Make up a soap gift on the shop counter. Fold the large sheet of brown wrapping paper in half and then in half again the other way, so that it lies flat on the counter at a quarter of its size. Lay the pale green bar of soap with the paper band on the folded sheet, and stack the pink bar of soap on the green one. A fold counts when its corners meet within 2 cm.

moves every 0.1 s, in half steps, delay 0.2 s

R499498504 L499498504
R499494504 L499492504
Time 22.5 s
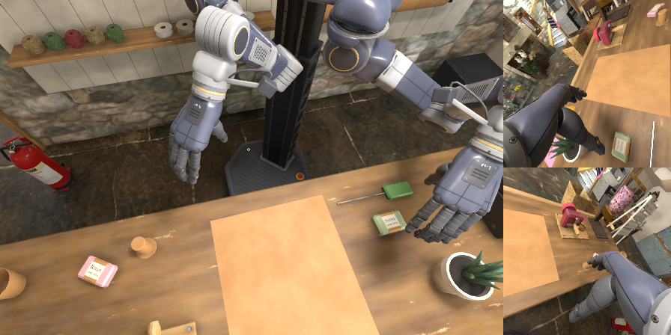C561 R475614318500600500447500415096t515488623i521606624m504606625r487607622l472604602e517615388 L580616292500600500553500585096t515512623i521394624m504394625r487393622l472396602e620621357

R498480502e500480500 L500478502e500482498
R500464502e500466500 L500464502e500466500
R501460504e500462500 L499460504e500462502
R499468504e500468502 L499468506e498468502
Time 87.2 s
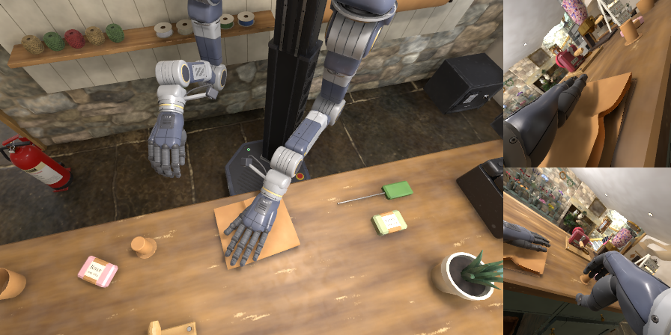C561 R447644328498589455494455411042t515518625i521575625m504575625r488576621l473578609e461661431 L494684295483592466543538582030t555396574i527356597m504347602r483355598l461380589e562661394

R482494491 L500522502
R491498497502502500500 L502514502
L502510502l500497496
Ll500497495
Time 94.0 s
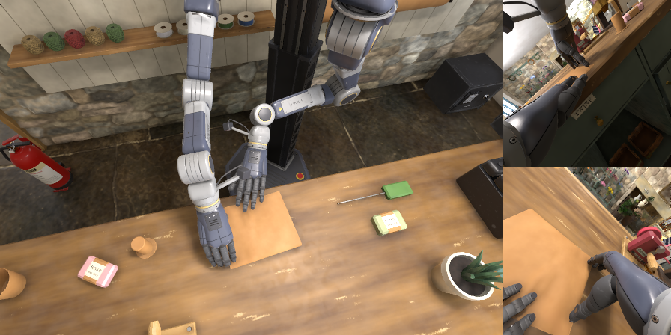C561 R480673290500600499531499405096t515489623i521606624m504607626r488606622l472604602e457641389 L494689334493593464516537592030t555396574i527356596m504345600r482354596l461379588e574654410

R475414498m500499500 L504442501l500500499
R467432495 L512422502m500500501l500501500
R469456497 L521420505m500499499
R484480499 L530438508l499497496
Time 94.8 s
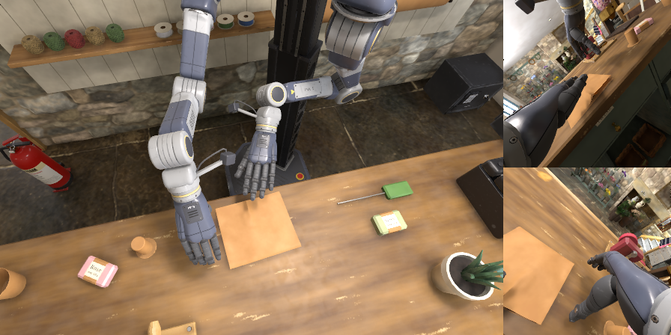C561 R472653288500600498531498405096t515488623i521606624m504606626r488606622l472604602e454634383 L500668335493594465516535592030t555396574i527356597m505347602r482355597l461380589e576653412

hold
hold
R501498504
hold
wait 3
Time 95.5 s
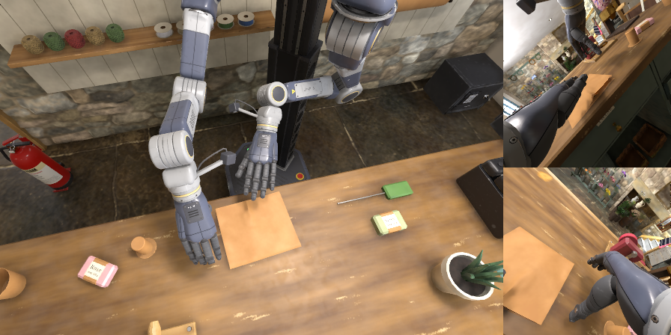C561 R472653288500600498531498405096t515488623i521606624m504606626r488606622l472604602e454634383 L500669335493594465516535592030t555396574i527356597m505347602r482355597l460380589e576653412

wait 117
Lt504503501i499502502m499500501
Lt520521512i498511511m499507507r501503503
Lt521550531i496524520m499521516r502512511l502500500
Lt497577544i495531522m500535519r504523518l506507507
Lt452589537i497522514m500533513r504528518l508510509
Lt442569519i498512506m500524507r503519510l508511509
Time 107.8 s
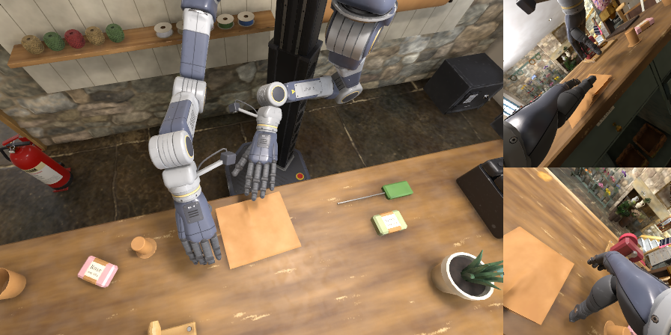C561 R472653288500600498531498405096t515488623i521606624m504606626r488606622l472604602e454634383 L500669335493594465516535592046t577429595i524374613m504362614r484363605l462381590e576653412

Lt462538503i499507503m500513503r502515506l505507505
Lt485516497l503504503
Lt492505498i500503501
Lr500502501
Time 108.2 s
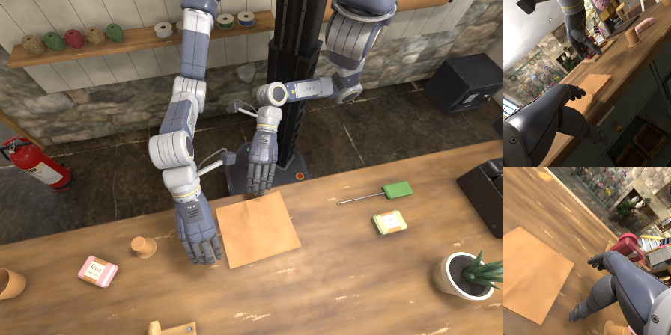C561 R472653288500600498531498405096t515488623i521606624m504606626r488606622l472604602e454634383 L500669335493594465516535592096t522509624i521392623m504392625r488390620l471395601e576653412

hold
hold
hold
R496498503t500503501i500498501m500499500 L502496500t500498501i500501501m500501500r500501500
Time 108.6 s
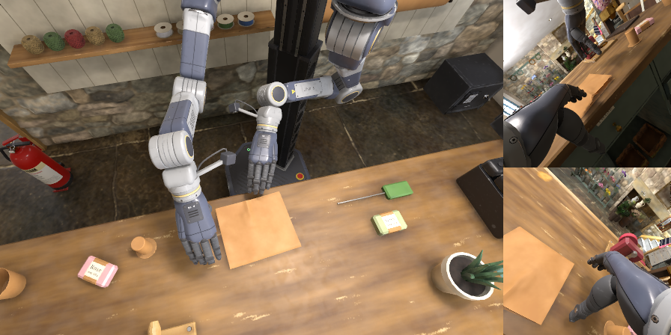C561 R472653288500600498531498405096t515488623i521606624m504606626r488606622l472604602e454634383 L500669335493594465516535592096t515512623i521394624m504394625r488393622l472396602e576653412

R482492499498504500500t500509501i500491501m500491500r500491500l500493504 L507482481500498500500t500490501i500510501m500509500r500509500l500507504
R465482493496510501500i500492501m500488500r500488500l501491505 L514466459502494498500i500509501m500512500r500512500l500508504
R448476490494514499500i500494500m500496500 L525454439504490497500i500507500m500505500r500505500l500504502
R435474488492518499500t500503500i500496500m500496500l500498501 L535446426504488499500t499499500i500501500r500504500l500503501
R431474486490518502500t500507501m500499500l500499500 L549448426504486499500t499499500i500502500m500502500
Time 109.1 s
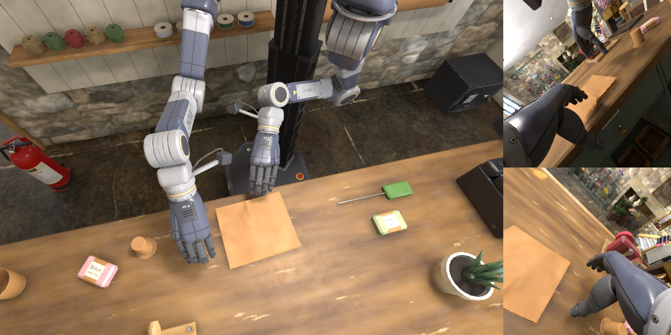C561 R468651287500600497528497404087t515496625i521598625m504598626r488598622l472599605e452633383 L502665330494594466514535593086t516503624i521403625m504402625r488401622l472402605e573655409

R429478487492518501500t499502500m500497500 L564456431504486497500l500502501
R429484489492518499500t500505500i500498500m500500499 L578468439504484499500l500500501
R429488489490518500500t500498500i500501500m500499500 L589480448506482501500
R427494487490520502500i500501500 L594484455506484499500
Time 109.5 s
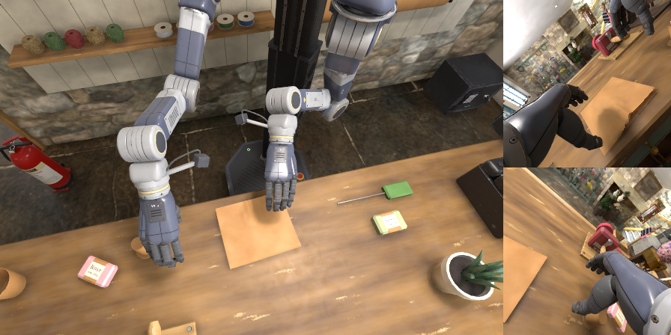C561 R453646284499600491514491401078t515502625i521594625m504595626r488595622l473593608e448632383 L513654314499595469505531595081t515501624i521406625m504405625r488405622l472404607e563660398

R427498487492520501500t500497500 L597486459504484499500
R427502487492520501500 L597490463504484501500
R429502487490518502500 L600492466506484501500
R429504487490518500500 L603494470506482499500
